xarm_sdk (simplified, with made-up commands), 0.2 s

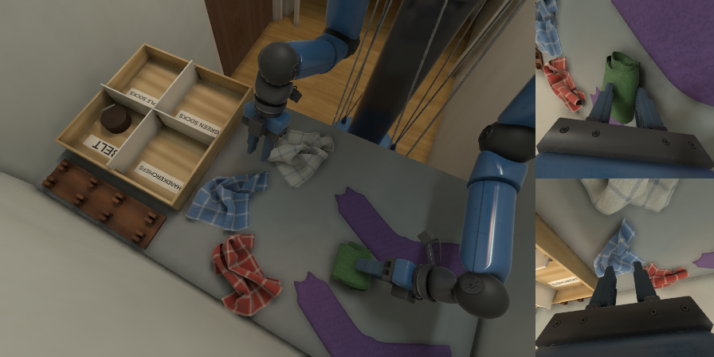R 389 -295 146, 40 -9 -91, 23 97 0, 30. L 546 41 49, -1 -62 -78, 0 78 -62, 36. Base. Camera 660 -139 731, -33 -17 -93, -36 93 -4
right.set_servo_cartesian([389.1, -295.2, 145.8, 179.8, 23.9, 166.9])
right.set_gripper_position(272)
left.set_servo_cartesian([546.2, 41.1, 49.0, -141.4, -0.1, 179.5])
left.set_gripper_position(329)
base.move(0.0, 0.0, 0.0)

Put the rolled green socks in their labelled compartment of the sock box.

left.set_servo_cartesian([547.2, 51.3, 58.0, -144.6, -0.2, 180.0])
